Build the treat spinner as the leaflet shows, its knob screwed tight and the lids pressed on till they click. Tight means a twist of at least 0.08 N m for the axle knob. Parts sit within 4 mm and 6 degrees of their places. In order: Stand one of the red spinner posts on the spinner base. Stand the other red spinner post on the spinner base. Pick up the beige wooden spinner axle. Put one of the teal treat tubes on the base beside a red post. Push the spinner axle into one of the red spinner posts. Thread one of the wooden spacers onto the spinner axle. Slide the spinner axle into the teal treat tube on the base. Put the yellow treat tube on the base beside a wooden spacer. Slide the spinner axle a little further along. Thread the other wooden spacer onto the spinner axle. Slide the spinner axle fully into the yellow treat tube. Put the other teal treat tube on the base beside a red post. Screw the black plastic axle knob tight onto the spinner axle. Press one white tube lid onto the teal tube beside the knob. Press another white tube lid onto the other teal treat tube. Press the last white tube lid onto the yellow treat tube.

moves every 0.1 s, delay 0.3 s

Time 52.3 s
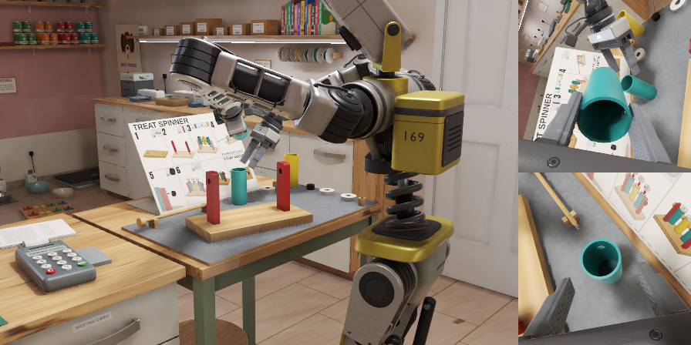C513 R491597692446582480466500594070e587523705 L489557646511541591521588458049e473510529

L531507494508527525500
L530510492508527525500
L529512490508527524500
L527513488508527524500
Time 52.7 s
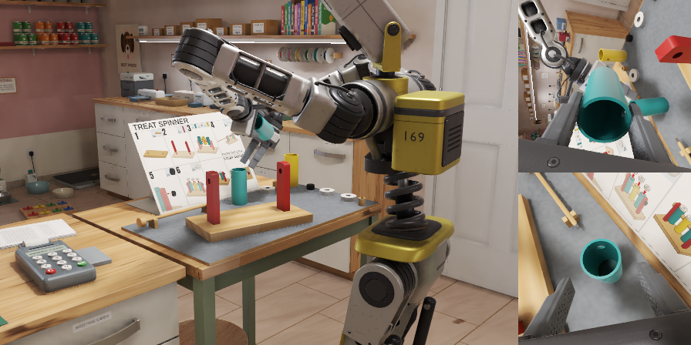C513 R491597692446582480466500594070e587523705 L503558645531541586471590468049e474506533

L524515486508527524500
L522517484508528523500
L520518483508528523500
L517519482508528523500
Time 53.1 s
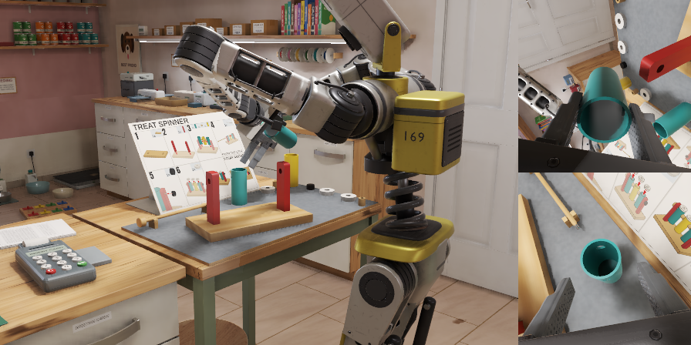C513 R491597692446582480466501594070e587523705 L515563641548546575433574498049e474505538

L514520482508529523500
L511522481508529522500
L507523480508529521500e504494513
L504523480508530521500
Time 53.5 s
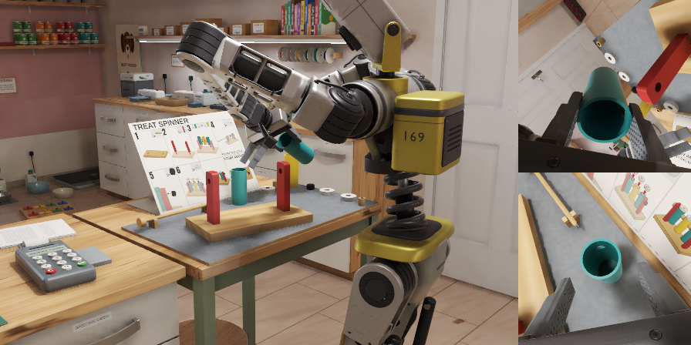C513 R491597692446582480466500594070e587523705 L524571634558557558419545537049e475503542

L501522481507530521500
L498523481507530521500
L494523481507531520500
L491522482506531520500
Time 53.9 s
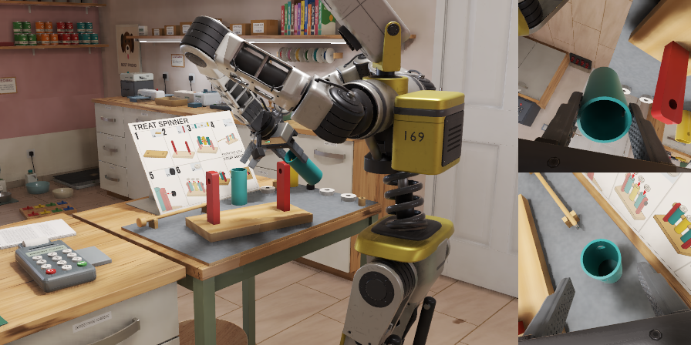C513 R491597692446582480466500594070e587523705 L528580626559570540434514574049e476501548

L488521483505531520500
L485520484504531520500e512489517
L482519486504531520500e514488518
L479518487503532520500e508495515
